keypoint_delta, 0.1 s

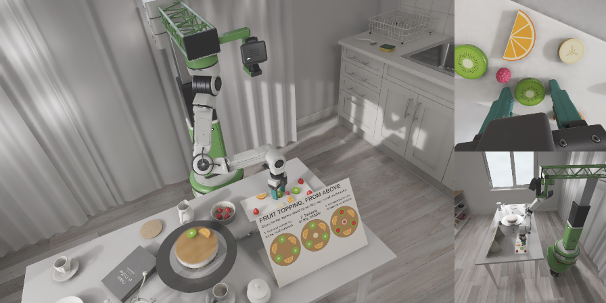R 73 1175 1137, 0 100 1, -65 0 -76, 55. Base. Camera 1199, -10 60 79, 99 16 0

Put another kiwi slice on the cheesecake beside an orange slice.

R500500500490500488510500513 B500500500
